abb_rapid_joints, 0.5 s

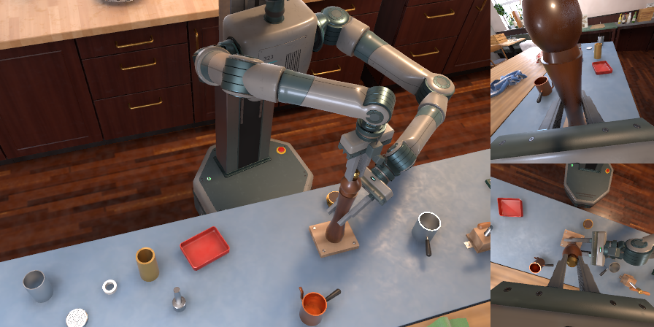R joints 129 13 -117 63 -50 94 43, 678 -99 350, -1 0 -100, 1 100 0, 24. L joints 83 25 -84 90 112 -35 -33, 681 -121 157, 12 -88 -46, -99 -14 -1, 39. Torso joints 598. Base. Camera 1253 -767 1426, -54 31 -79, 46 89 3
T_ROB_R: MoveAbsJ [128.6,12.9,-116.9,63.0,-49.5,94.2,43.3], vmax, fine, tool0;
T_ROB_R: g_MoveTo 24.0;
T_ROB_L: MoveAbsJ [82.8,25.4,-84.0,89.9,111.9,-34.7,-33.2], vmax, fine, tool0;
T_ROB_L: g_MoveTo 38.7;
Set_torso [598.0];
Set_base [0.0,0.0,0.0];

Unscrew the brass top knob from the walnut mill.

T_ROB_R: MoveAbsJ [123.5,14.8,-105.2,62.9,-58.6,99.7,-26.5], vmax, fine, tool0;
T_ROB_R: g_MoveTo 13.8;
T_ROB_L: MoveAbsJ [82.9,25.4,-84.0,90.0,112.0,-34.7,-33.1], vmax, fine, tool0;
T_ROB_L: g_MoveTo 28.1;
Set_torso [597.1];
